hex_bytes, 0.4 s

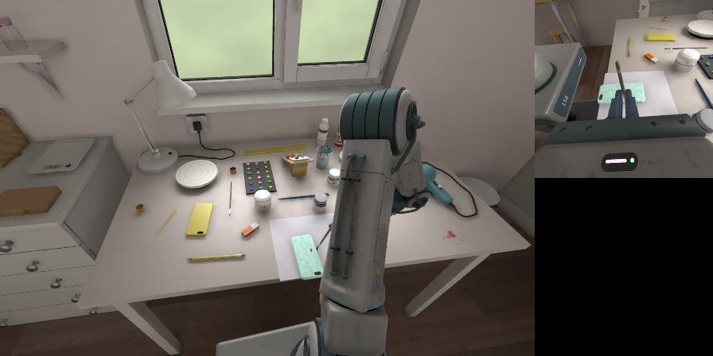R 191 564 405, -85 50 -17, -20 0 98, 5. Base. Head -11 42. Camera 1420, 0 67 74, 100 0 0

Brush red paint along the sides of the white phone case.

80678780C800800800FF0800800800800800
